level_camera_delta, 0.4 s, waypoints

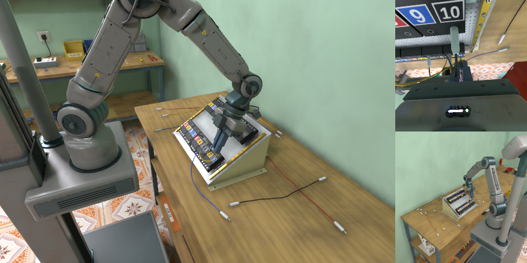R 68 446 586, -35 92 -16, 42 0 -91, 7. Base. Camera 564, 1 55 84, 100 -1 0

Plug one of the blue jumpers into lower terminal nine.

R506510503501500499493 B500500500
